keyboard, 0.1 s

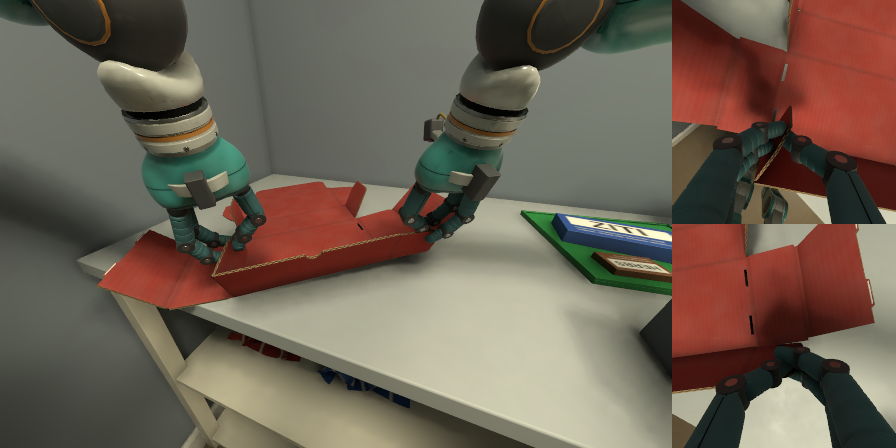R 129 162 286, -3 93 37, 98 -3 18, 0, tips 0 2 141, 12 -2 142, -12 7 145. L -138 166 256, -3 94 33, 90 -12 42, 0, tips 0 4 143, 12 -5 145, -12 -17 148. Base. Head 0 28. Camera 1065, 0 47 88, 100 0 0

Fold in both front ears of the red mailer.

R> a3 f1 s2 q4 l1
